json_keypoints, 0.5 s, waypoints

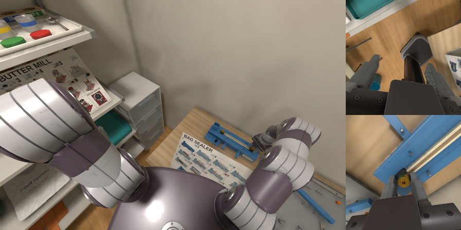R 459 -442 92, 0 0 -100, 86 51 1, 30. L 172 410 391, 0 1 -100, 48 -88 0, 94. Base. Camera 14 16 907, 59 14 -80, 22 -97 0
{"right": {"points": [458.8, -442.8, 211.6, 437.9, -455.0, 91.5, 480.9, -429.8, 91.7]}, "left": {"points": [172.0, 409.5, 511.0, 199.4, 360.2, 390.7, 144.9, 460.3, 391.3]}, "base": [0.0, 0.0, 0.000]}

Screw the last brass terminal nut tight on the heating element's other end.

{"right": {"points": [459.0, -443.3, 211.6, 449.8, -446.1, 91.5, 469.0, -439.7, 91.6]}, "left": {"points": [172.1, 409.6, 510.9, 199.6, 360.4, 390.6, 145.1, 460.5, 391.2]}}
